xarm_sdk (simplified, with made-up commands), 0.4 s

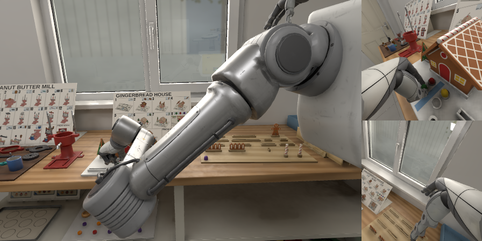R 539 -53 1395, 17 28 -94, 98 4 19, 104, tips 9 -10 133, 25 112 135, 7 113 135, -11 113 131. L 513 612 878, 30 -14 -94, -49 -87 -2, 4, tips 16 -36 134, 17 -64 135, 7 -49 68, -11 -46 60. Base. Camera -308 477 1281, 95 -15 -27, -16 -99 -2
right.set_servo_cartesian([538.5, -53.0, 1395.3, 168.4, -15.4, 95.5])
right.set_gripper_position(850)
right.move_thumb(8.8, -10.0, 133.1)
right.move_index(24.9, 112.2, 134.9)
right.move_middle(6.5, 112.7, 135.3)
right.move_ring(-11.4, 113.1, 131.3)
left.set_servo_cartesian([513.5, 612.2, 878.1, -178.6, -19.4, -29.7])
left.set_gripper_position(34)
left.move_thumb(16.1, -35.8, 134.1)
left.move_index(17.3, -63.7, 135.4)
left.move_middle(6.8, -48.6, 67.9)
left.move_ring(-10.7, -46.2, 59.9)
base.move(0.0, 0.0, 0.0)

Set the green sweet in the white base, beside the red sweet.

right.set_servo_cartesian([538.7, -53.2, 1395.2, 168.4, -15.4, 95.5])
left.set_servo_cartesian([513.9, 611.8, 877.7, -178.6, -19.4, -29.7])
left.set_gripper_position(46)
left.move_thumb(16.1, -34.8, 134.1)
left.move_index(17.3, -64.8, 135.4)
left.move_middle(6.7, -48.6, 67.8)
left.move_ring(-10.7, -45.4, 60.5)
base.move(0.2, -0.2, 0.0)
